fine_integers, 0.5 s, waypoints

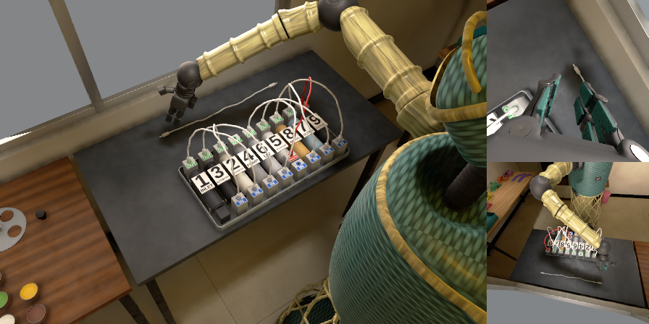R 917 -150 188, 33 12 -94, 36 -93 1, 37. Base. Camera 138 497 1295, 34 -47 -82, -80 -61 2
91739,-14973,18799,-29867,-5598,-5372,3680,0,0,0

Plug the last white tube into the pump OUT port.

97170,-14577,14209,-24651,-7771,-12484,4167,1,0,-1
